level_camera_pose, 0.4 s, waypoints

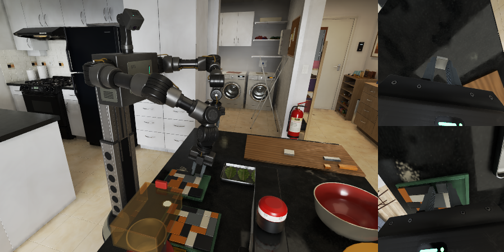R 38 555 824, -19 98 6, 93 20 -29, 30. L 164 485 1245, 0 100 0, 92 0 39, 25. Base. Camera 1496, 0 36 93, 100 0 0
R509639456481598506593520471030 L541621561500600500592500539025 B500500500

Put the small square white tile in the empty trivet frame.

R506639457481598506593520471030 L541621561500600500592500539021
